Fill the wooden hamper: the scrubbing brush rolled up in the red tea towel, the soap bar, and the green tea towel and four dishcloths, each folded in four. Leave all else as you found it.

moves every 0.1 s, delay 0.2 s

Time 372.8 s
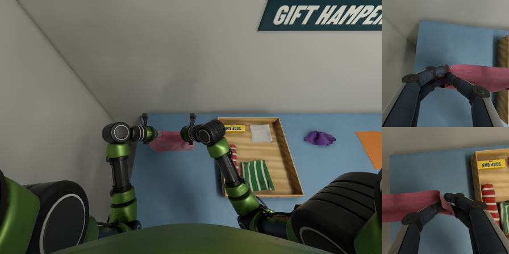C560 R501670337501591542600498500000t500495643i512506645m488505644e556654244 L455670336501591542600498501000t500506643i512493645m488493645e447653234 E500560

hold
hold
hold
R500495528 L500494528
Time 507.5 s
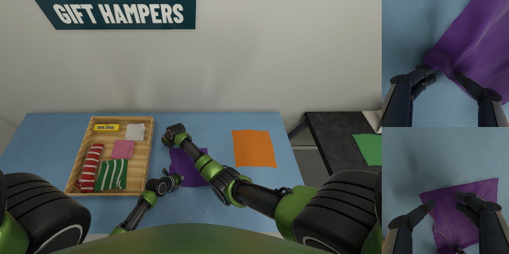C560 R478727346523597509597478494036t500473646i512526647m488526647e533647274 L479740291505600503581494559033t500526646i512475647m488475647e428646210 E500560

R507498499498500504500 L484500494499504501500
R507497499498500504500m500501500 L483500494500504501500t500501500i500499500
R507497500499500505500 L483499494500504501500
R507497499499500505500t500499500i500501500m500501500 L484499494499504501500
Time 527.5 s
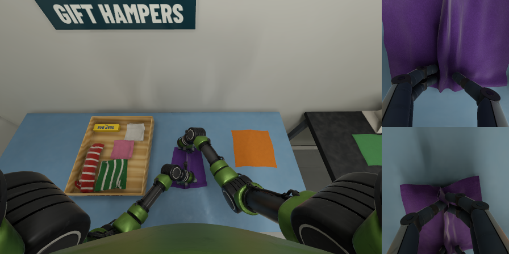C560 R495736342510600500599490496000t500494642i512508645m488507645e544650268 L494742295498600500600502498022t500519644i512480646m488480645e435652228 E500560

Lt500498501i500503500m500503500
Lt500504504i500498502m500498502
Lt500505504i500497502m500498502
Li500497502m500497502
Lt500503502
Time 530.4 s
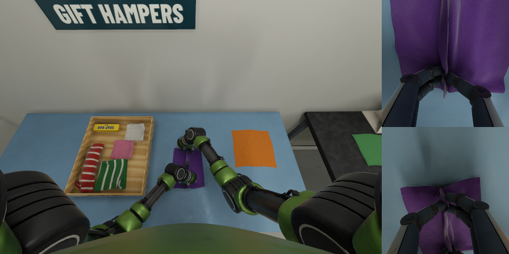C560 R495736342510600500599490496000t500494642i512508645m488507645e544650268 L494742296490600500600510498000t500506642i512492644m488491644e435653231 E500560

R500497499 L500486499
R500496499 L500484499t500496499
R500495499 L500484499m500504499
R501494499500500501500 L500482499i500504499
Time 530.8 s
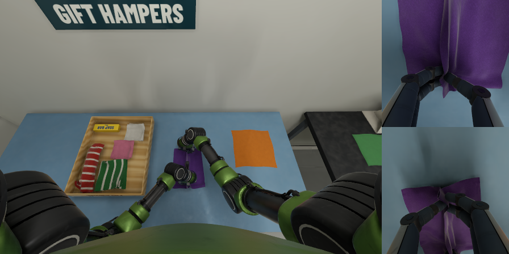C560 R495735342510600500599490496000t500494642i512508645m488507645e544651268 L494739295490600500600510498000t500506642i512493644m488492644e434652229 E500560

R501492499500500502500 L500482499500500499500m500505499
R501489499500500502500 L500481499500500498500t500495498
R500486499500500503500 L500480499500500497500i500505498
R500483499 L500478499500500497500m500505498
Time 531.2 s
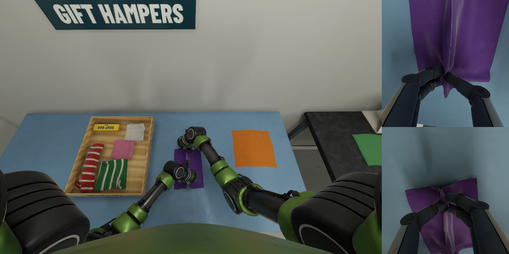C560 R495733342509600500600491496000t500494642i512508645m488507645e545651267 L494732295491600500600509498000t500506642i512493645m488492645e433652228 E500560

R501480499500499503500 L500478499
R501477499 L500477498500500498500
R501474499500500503500 L500476499500500498500
R501472499 L500475499500500497500
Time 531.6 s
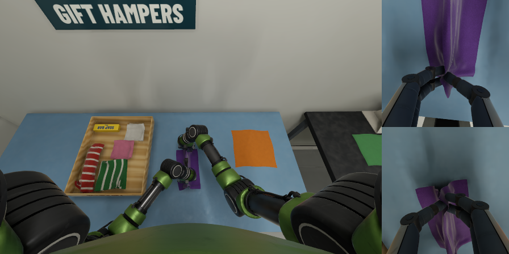C560 R495727342505600500600495497000t500494642i512508645m488507645e546651265 L494725295494600500600506498000t500506642i512493645m488493645e432651225 E500560

R501470499500500502500 L500474499500500497500
R500468499500499502500 L499473498
R500468498500500503500 L499474498500500498500
R500478499500500502500 L500482499
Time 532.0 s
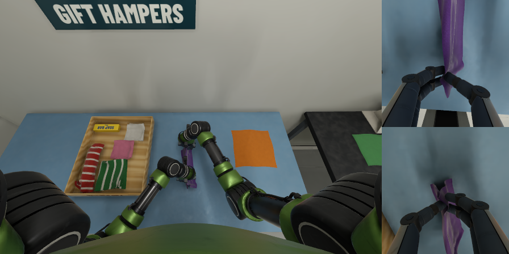C560 R495718342502600500600498497000t500494642i512508645m488507645e547652263 L494716295498600500600502498000t500506642i512493645m488493645e431650223 E500560

R501489499 L501491499
hold
hold
R500500499 L500500499
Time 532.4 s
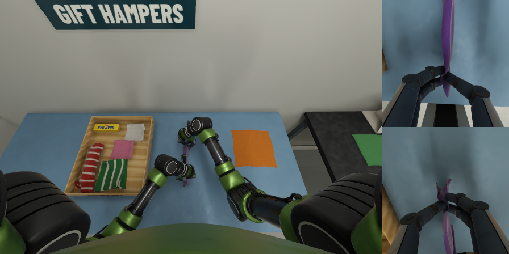C560 R495709342500600501600500497000t500494642i512508645m488507645e548652262 L494709295500600500600500498000t500506642i512493645m488493645e431650222 E500560

hold
hold
Ri500495498 L500499498
hold
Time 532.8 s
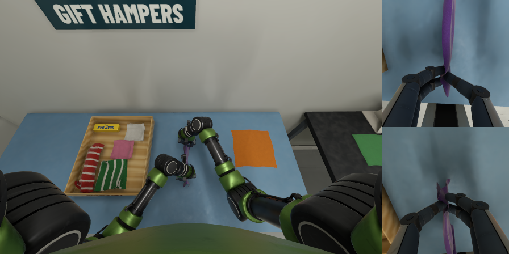C560 R495709341500600500600500497000t500494642i512508645m488507645e548652262 L494709295500600500600500498000t500506642i512493645m488493645e431650222 E500560

R499500499
hold
R500499499
hold
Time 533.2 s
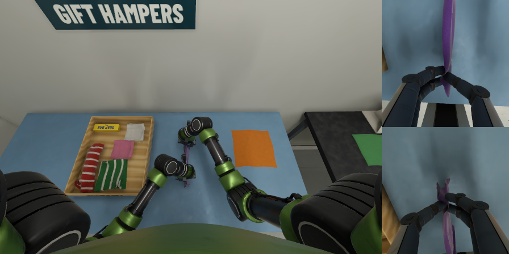C560 R495709341500600500600500497000t500494642i512508645m488507645e548652262 L494709295500600500600500498000t500506642i512493645m488493645e431650222 E500560

hold
hold
hold
hold
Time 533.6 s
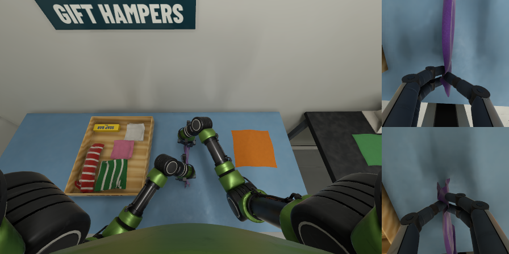C560 R495709341500600500600500497000t500494642i512508645m488507645e548652262 L494709295500600500600500498000t500506642i512493645m488493645e431650222 E500560

hold
R508497499 L509497499
R517495500 L517495499
R523494500 L523494500
R524495500 L525495500
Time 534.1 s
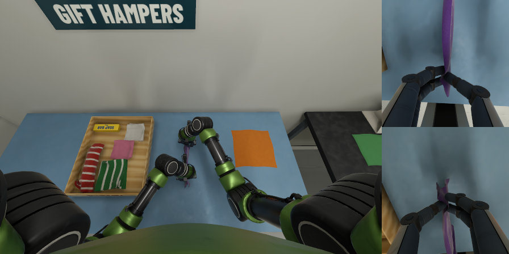C560 R496709342500600501600500497000t500494642i512508645m488507645e548652262 L495708295500600500600500498000t500506642i512493645m488493645e431650222 E500560

R524495500 L525496500
R524497500 L525497500
R525498500 L525498500
R527499501 L527499501500500499500
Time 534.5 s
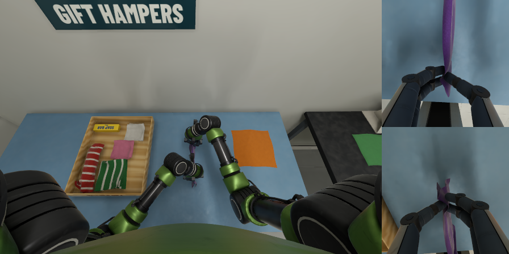C560 R505707342500600501600500497000t500494642i512508645m488507645e550653260 L504707295499600500600501498000t500506642i512493645m488493645e431652228 E500560

R529500501 L529500501
R529501501 L530500501
R528501501 L530501501
R526502500 L527501500
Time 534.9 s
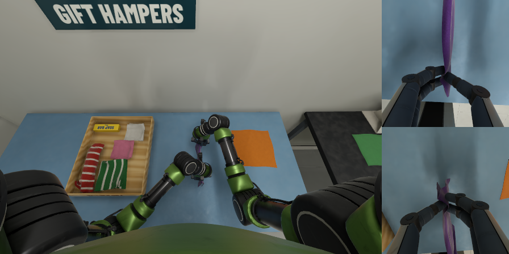C560 R515707343500600500600501497000t500494642i512508645m488507645e552653258 L514707296500600500600500498000t500506642i512493645m488493645e435653234 E500560

R521502500 L520502500
R514502500 L514502500
R507503499 L507503499
R502504499 L503504499
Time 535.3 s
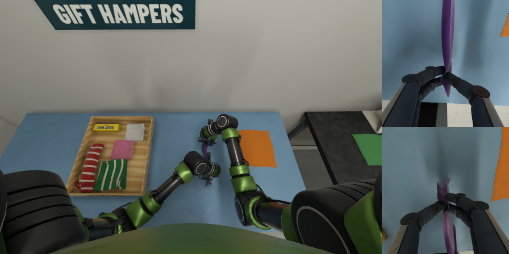C560 R523708343499600501600501497000t500494642i512508645m488507645e553653257 L523707296500600500600500498000t500506642i512493645m488493645e439654240 E500560

R499506499 L499506499
R496508499500499500500 L496508499
R494510499 L493511499500499500500
R492512499500499500500 L492512499
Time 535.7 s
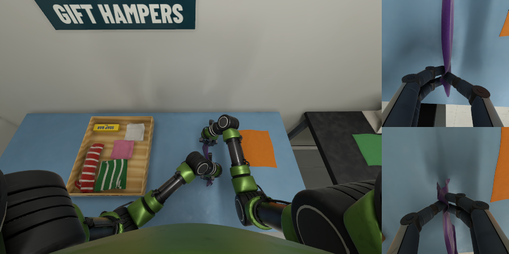C560 R524710343500600500600500497000t500494642i512508645m488507645e554653257 L524709296500600500600500498000t500506642i512493645m488493645e441654241 E500560

R490512499 L490513499500499500500
R489513499 L489513499
R488512500500499498500 L488513499500499498500
R488513500500499497500 L488513499500500497500
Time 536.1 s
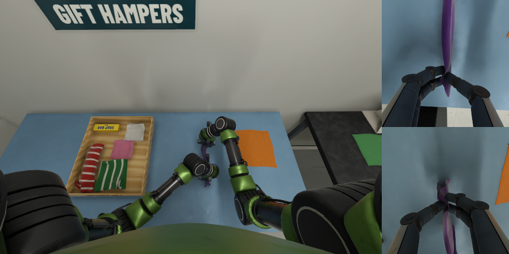C560 R521714343500600500600500498000t500494642i512508645m488507645e553653258 L521714296500600500600500499000t500506642i512493645m488493645e439654239 E500560

R487512500501500496500 L487513499500500496500
R486513499501500496500 L486513500500500495500
R485513498500500495500 L485513499500500495500
R484513499500500495500 L484513499501500495500
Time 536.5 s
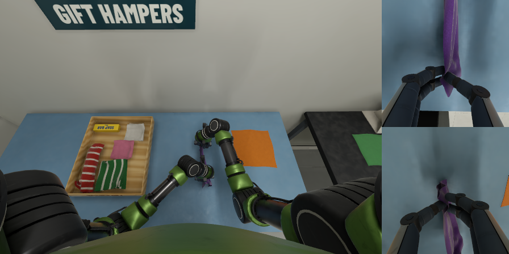C560 R517719343504600500600496499000t500494642i512508645m488507645e552653259 L517719296504600500600496499000t500506642i512493645m488493645e437653236 E500560

R483513499500500495500 L483514499501500496500
R483513499500500495500 L483514499500500495500
R483513500501500495500 L483514499500500495500
R482514499500500495500 L482514499500500495500
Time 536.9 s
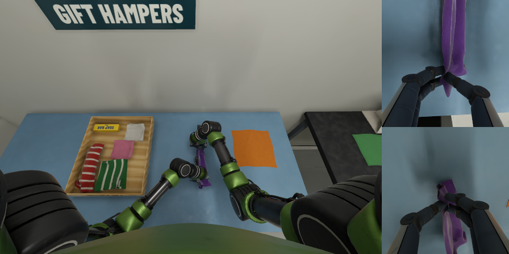C560 R511724343510599500599490499000t500494642i512508645m488507645e550652262 L511724296510600500600490499000t500505642i512493645m488493645e434653232 E500560

R481514499500500495500 L481515500500500495500
R481513499500500495500 L481514499500500495500
R487509499 L487509499
L494504499501500498500
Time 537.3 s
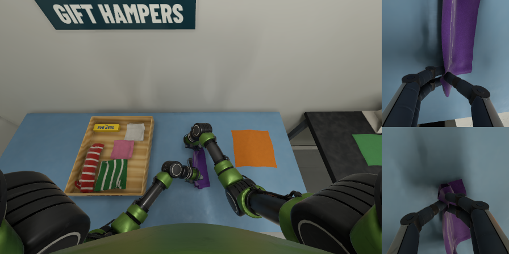C560 R505730343517599500599483499000t500494642i512508645m488507645e547651266 L505729296517599500599483499000t500505642i512493645m488493645e434652227 E500560

hold
hold
hold
hold
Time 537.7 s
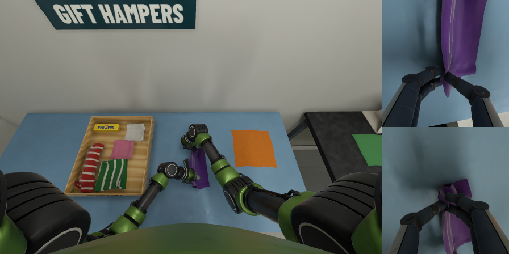C560 R503731343519598500598481499000t500494642i512508645m488507645e545651268 L502731296519598500598481499000t500505642i512493645m488493645e434651225 E500560

hold
R500499500
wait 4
R493504500500500498500 L493504499500500498500
R485508500500500496500 L485509499500500496500
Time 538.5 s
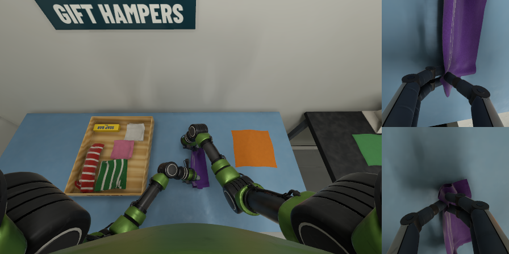C560 R503731343519598500598481499000t500494642i512508645m488507645e545651268 L502731296519598500598481499000t500505642i512493645m488493645e434651225 E500560

R480511500500500495500 L480512499500500495500
R480511499500500495500 L481511500500500495500
R482510499500500495500 L482510500500500495500
R484508499501500495500 L484509500500500495500
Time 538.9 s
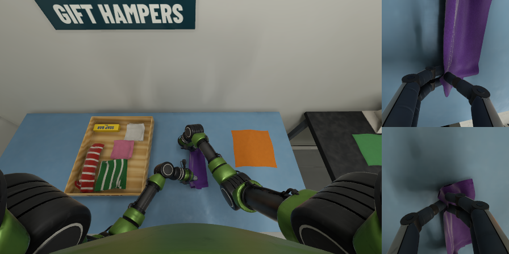C560 R498734344523597500597477499000t500494642i512508645m488507645e542649271 L498734296523597500597477499000t500506642i512493645m488493645e435651223 E500560

R485507499501500495500 L485508499500500495500
R486506499500500495500 L486507499500500496500
R487506499500500496500 L487506499500500496500
R488505500500500496500 L488505500500500496500
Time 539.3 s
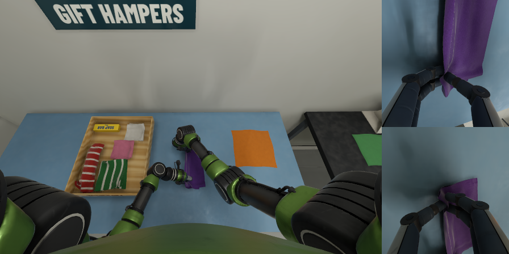C560 R493737344529596500596471499000t500494642i512508645m488507645e536647276 L492737296530596500596470499000t500505642i512493645m488493645e439651221 E500560

R489504500500500496500 L489504500500500496500
R491503499500500496500 L491503500500500496500
R494501499500500497500 L494502499
R497500499
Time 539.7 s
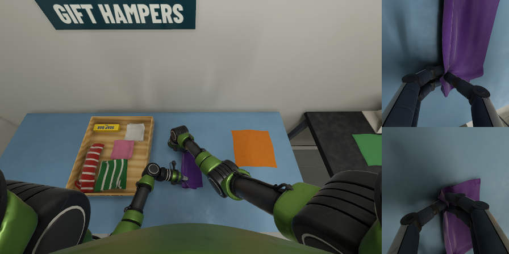C560 R488739344535594500594465499000t500494642i512508645m488507645e530643280 L488739297535594500594465499000t500505642i512493645m488493645e443651222 E500560

hold
hold
R501499499
hold
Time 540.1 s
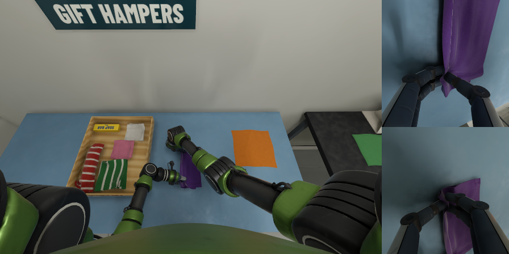C560 R486740344538593500593462499000t500494642i512508645m488507645e528642282 L486740296537593500593463499000t500506642i512493645m488493645e444651222 E500560

hold
R501499499500500502500t500504499m500496499 L501499499500500502500t500496499i500504499
R501499499500500505500t500499501i500499500m500501500 L501499499500500504500t500501501i500499500m500500499
R501499499500500506500t500493502i500504501m500505501 L500499499500500506500t500507502i500495501m500495501
R500498499501500507500t500490502i500507501m500508501 L500499499500500506500t500510503i500493502m500493502
R500498499501500507500t500489502i500509501m500509501 L500498499501500506500t500511502i500492502m500491502
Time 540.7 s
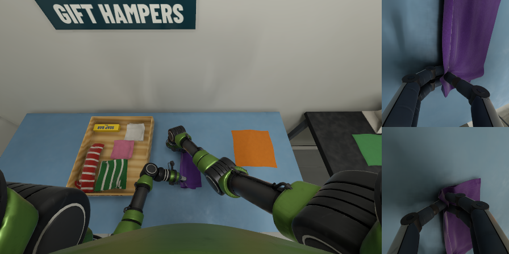C560 R486740344535594500594465499000t500494643i512508645m488507645e529643281 L486740296535594500594465499000t500506643i512493645m488493645e443651222 E500560

R500498499500500507500t500494501i500506501m500506501 L500498499501500506500t500507501m500494501
R500498500500500506500t500495501i500506501m500506501 L500497500500500507500t500506500i500494500m500494500
R500497500500500506500t500496500i500505500m500505500 L500498500500500507500t500503500
R500497499500500506500t500495500i500505500m500505500 L500497500500500506500t500505500i500494500m500495500
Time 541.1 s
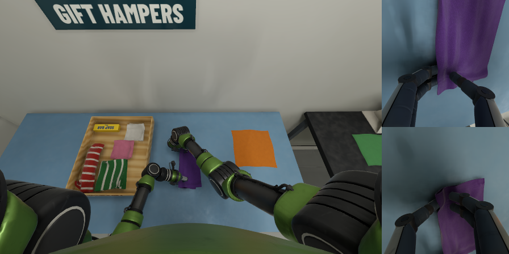C560 R486740344527596500596473499016t500483645i512516646m488516646e532645279 L486739296528596500596472499015t500517645i512485647m488484647e442651221 E500560

R500497499500500507500 L500497499500500506500i500496500
R500497499500500507500t500495500i500505500m500505500 L500497499500500506500t500506500i500494500m500494500
R500496499500500507500 L500496499500500507500t500504500i500496500
R500492499500500507500 L500492499500500507500m500497500
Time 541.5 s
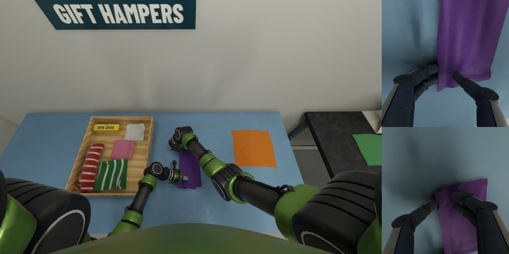C560 R485739344520598500598480499026t500478645i512521647m488521646e535646277 L485739296520598500598480499026t500522646i512479647m488479647e440651220 E500560

R500487499501500507500 L500487499500500507500
R500481499501500507500 L500481499501500507500
R500477499500500507500 L500477499501500507500
R500477499500500507500 L500477499500500507500
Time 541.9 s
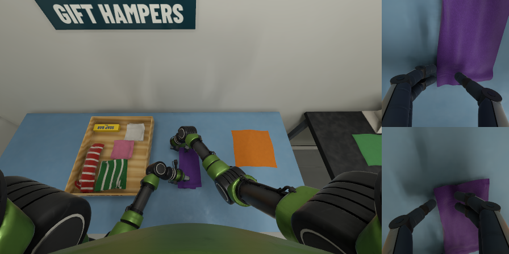C560 R485736344511599500599489499033t500474645i512525647m488525646e538648274 L485736296511599500599489499034t500526646i512475647m488475647e438651220 E500560

R501481499500500507500 L500481499500500507500
R504487500 L502487499
R509492501 L506492499500500503500
R516495503 L511495499
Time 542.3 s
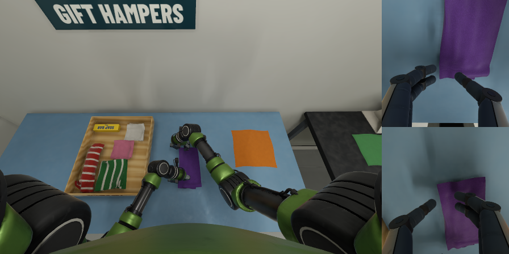C560 R485728344502600501600498499034t500474645i512525647m488525646e542650270 L484728297502600500600498499034t500526646i512475647m488475647e435650219 E500560

R525496504 L515496500
R534497505 L520497499
R541497507t500501500i500499500 L525497499t500499500i500501500m500501500
R548498509m500499500 L530497499
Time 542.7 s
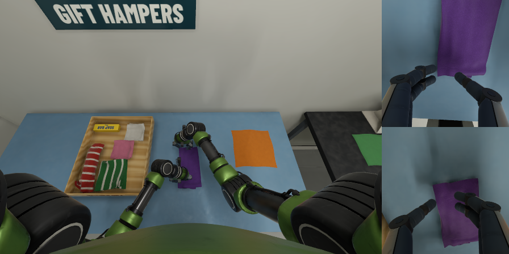C560 R490726345500600501600500499034t500474645i512525647m488525646e544650269 L487726296499600500600501499034t500526646i512475647m488475647e434650221 E500560

R554498510 L533498499
R559499510 L536498499
R558499510 L535499498
R541499507 L525499499
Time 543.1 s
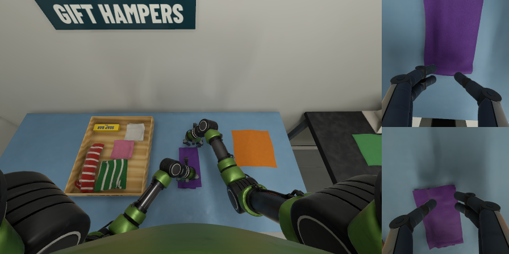C560 R506726348500600501600500499032t500475645i512524647m488524646e549651267 L497725297499600500600501499032t500525646i512476647m488476647e433652227 E500560

R520499503
hold
hold
hold
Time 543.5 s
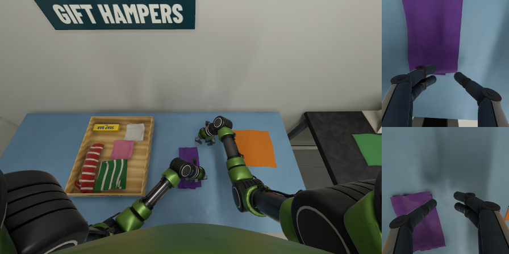C560 R522725351499600501600501499032t500475645i512524647m488524646e552651267 L507725296499600500600501499032t500525646i512476647m488476647e434653232 E500560

L500499499
R500500499 L501501499
L502506499500500504500
L504513498500500507500
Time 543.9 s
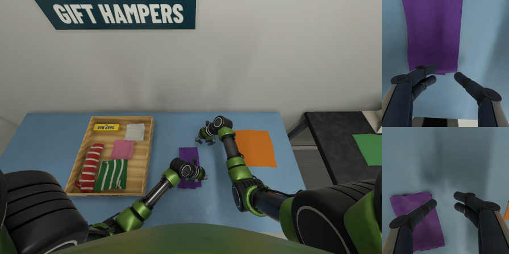C560 R522725351500600501600500499032t500475645i512524647m488524646e552651267 L507725296500600500600500499032t500525646i512476647m488476647e434653232 E500560

L504516498500500510500
L504517498501500511500
L504516498500500511500
L504514498500500511500
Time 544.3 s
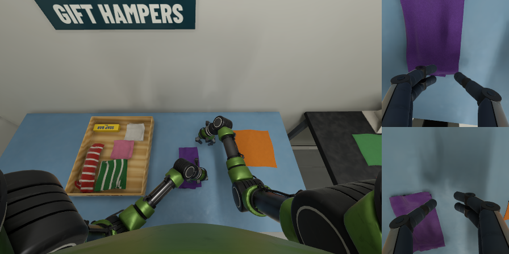C560 R522725351500600501600500499032t500475645i512524647m488524646e552651267 L508729296492600500600508499032t500525646i512476647m488476647e436653235 E500560

L503513499500500511500
L502512499501500510500
L501510499501500507500
L500509499500500503500
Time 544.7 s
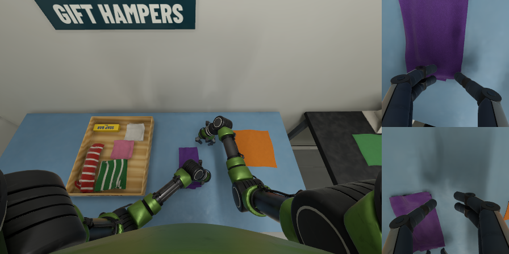C560 R522725351500600501600500499032t500475645i512524647m488524646e552651267 L509735296478598500598522499032t500525646i512476647m488476647e441654241 E500560

L500508499
L500508499
L499507499
L499505499
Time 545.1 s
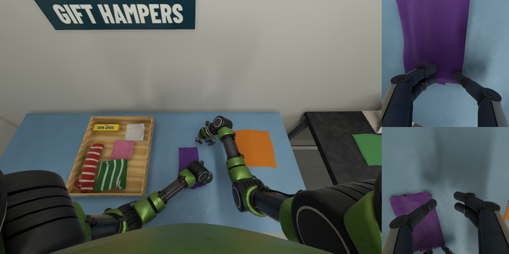C560 R522725351500600501600500499032t500475645i512524647m488524646e552651267 L509738296472596500596528499032t500525646i512476647m488476647e443654243 E500560

hold
L497502499
L495502499t500502501
L493502499t500503501
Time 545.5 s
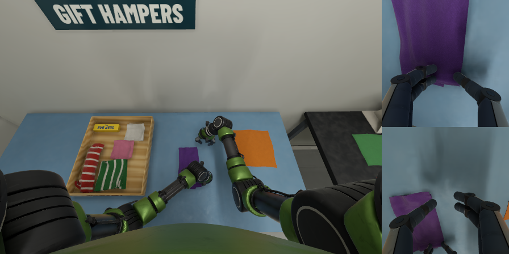C560 R522725351500600501600500499032t500475645i512524647m488524646e552651267 L509740296473596500596527499030t500524645i512476647m488476647e444654244 E500560

L492502498
L491502497
L490502497t500504501
L489502498
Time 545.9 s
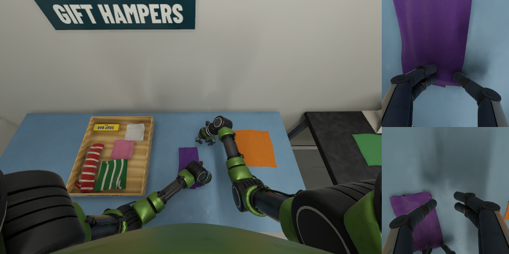C560 R522725351500600501600500499032t500475645i512524647m488524646e552651267 L508740296473596500596527499031t500524645i512476647m488476647e443654243 E500560

L489502498
L490502498
L491503497
L492503498
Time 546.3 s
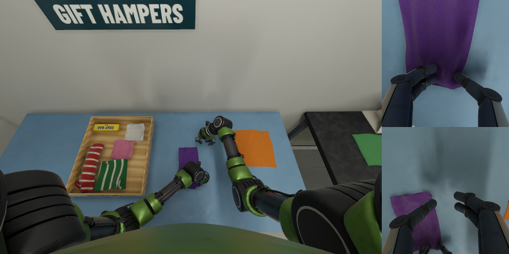C560 R522725351500600501600500499032t500475645i512524647m488524646e552651267 L505740296473596500596527499032t500525645i512476647m488476647e441654241 E500560

L493502498
L494502498t500503502
L496499498
L497495498
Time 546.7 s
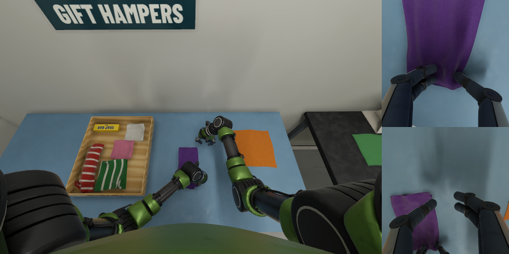C560 R522725351500600501600500499032t500475645i512524647m488524646e552651267 L502740296473596500596527499032t500525645i512476647m488476647e440654240 E500560

L498489498
L499483499t500501500
L500477499t500498499
L500476499t500497499
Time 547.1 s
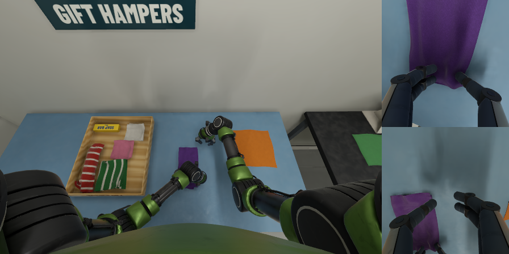C560 R522725351500600501600500499032t500475645i512524647m488524646e552651267 L501738295473596500596527499035t500528647i512476647m488476647e439654239 E500560

L500483499
hold
hold
hold
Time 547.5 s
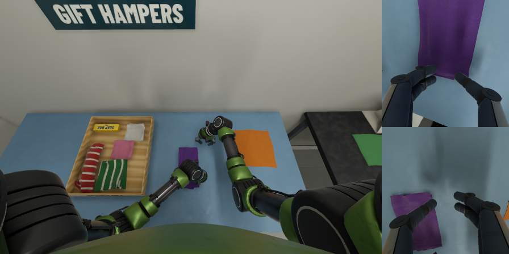C560 R522725351500600501600500499032t500475645i512524647m488524646e552651267 L501730295473596500596527499033t500526646i512476647m488476647e438654238 E500560

hold
hold
R497500491 L503500495504502497500
R493500483 L506500491507503494500
R491501476 L507501488509504492500
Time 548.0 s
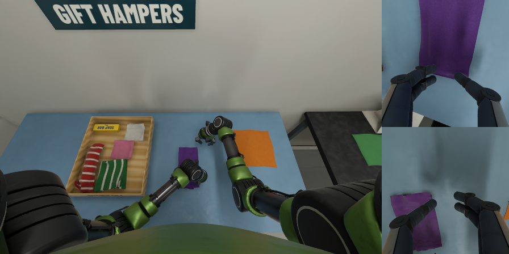C560 R522725351500600501600500499032t500475645i512524647m488524646e552651267 L501730295473596500596527499032t500525646i512476647m488476647e438654238 E500560

R490501474 L507501488510504491500
R490502473 L506502488510505491500
R489503473500500501500 L506503489510505490500
R489504471500500504500 L506503491510505490500
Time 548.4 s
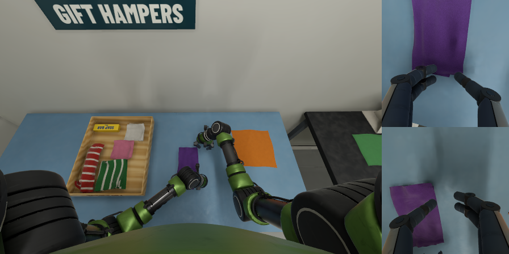C560 R519726343500600501600500499032t500475645i512524647m488524646e553653260 L504730292482598513598518497032t500525646i512476647m488476647e432653234 E500560

R489504468500500506500 L505503491510504491500
R488505465500500508500 L505503491510504491500
R487506462500500509500 L504503492510504491500
R486507461500500509500 L503504493510505491500
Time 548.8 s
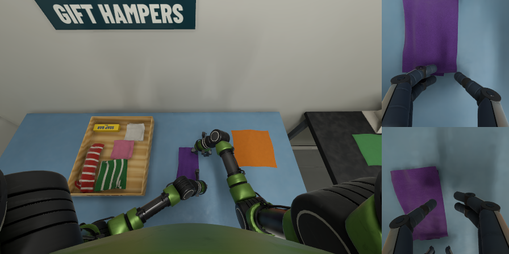C560 R515727332495600501600505499032t500475645i512524647m488524646e554654251 L507732289495597525599507493032t500525646i512476647m488476647e425651231 E500560

R486507461500500509500 L502504494510505491500
R488508464500500509500 L502505495510505490500
R490509469500500509500 L501505496509504491500
R492510477500500509500 L500505498507503494500
